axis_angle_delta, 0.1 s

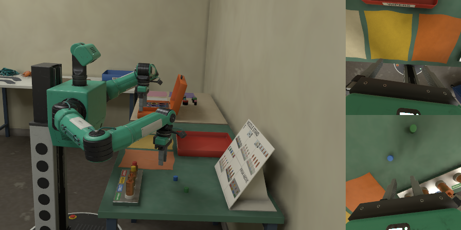R 524 -255 103, -2 0 -100, -18 -98 1, 38. L 351 181 239, 0 0 -100, 0 -100 0, 110. Base. Camera 684 -1715 713, -8 96 -26, 99 10 5

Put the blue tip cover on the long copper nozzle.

right position: 3.1 1.4 -0.3; rotation: -0.19 -0.98 0.10 0.3
left position: 0.0 0.0 0.0; rotation: -0.77 -0.62 0.12 0.1
base: 0.0 0.0 0.0
